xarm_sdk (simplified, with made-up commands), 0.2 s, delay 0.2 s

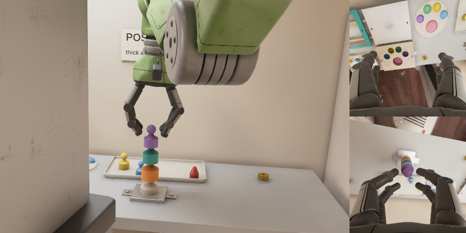R 414 -5 923, -3 5 -100, -34 94 6, 37, tips 19 -27 146, 18 26 146, -18 25 146, -18 -25 146. L 387 344 987, 0 0 -100, 0 -100 0, 126, tips 18 74 147, 18 -74 147, -18 -74 147, -18 74 147. Base. Camera -271 -229 1115, 94 24 -23, 26 -97 4
right.set_servo_cartesian([414.1, -5.0, 922.6, 176.8, -0.7, -160.1])
right.set_gripper_position(247)
right.move_thumb(18.5, -26.5, 146.2)
right.move_index(18.4, 26.2, 146.4)
right.move_middle(-18.4, 25.2, 146.0)
right.move_ring(-18.4, -25.5, 146.2)
left.set_servo_cartesian([386.8, 343.8, 986.9, 180.0, 0.1, 0.0])
left.set_gripper_position(850)
left.move_thumb(18.4, 74.0, 146.6)
left.move_index(18.4, -74.1, 146.5)
left.move_middle(-18.4, -74.1, 146.5)
left.move_ring(-18.4, 74.1, 146.5)
base.move(0.0, 0.0, 0.0)

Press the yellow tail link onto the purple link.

right.set_servo_cartesian([439.7, 17.9, 920.7, 177.6, 0.3, -160.2])
right.set_gripper_position(249)
right.move_thumb(18.5, -26.9, 145.9)
right.move_index(18.4, 26.9, 146.4)
right.move_middle(-18.4, 26.1, 146.1)
right.move_ring(-18.4, -25.4, 146.4)
left.set_servo_cartesian([386.8, 343.7, 986.9, 180.0, 0.1, 0.0])
